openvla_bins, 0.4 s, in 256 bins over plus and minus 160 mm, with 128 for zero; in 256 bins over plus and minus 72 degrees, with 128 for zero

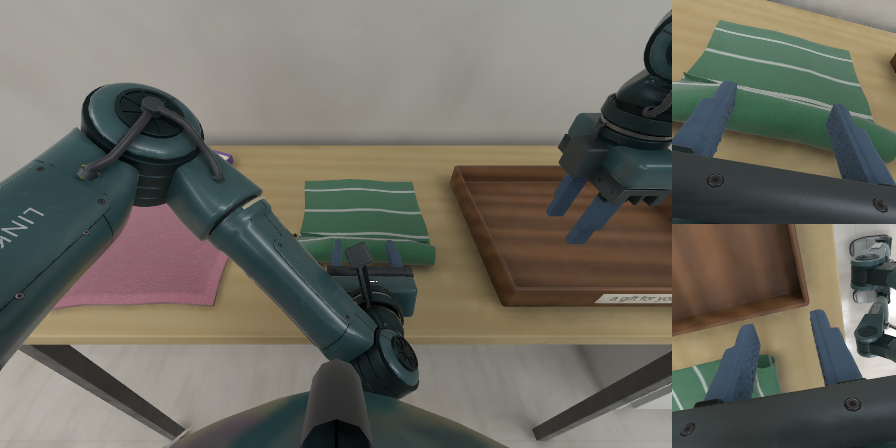R 299 -4 400, 0 72 70, -1 70 -72, 40. L 44 39 486, 1 -49 87, 100 1 -1, 70. Base. Head 0 45. Camera 446, 0 -71 -70

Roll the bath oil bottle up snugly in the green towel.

128 128 128 128 128 128 94 128 123 159 128 128 128 163 128 128 128 128 128
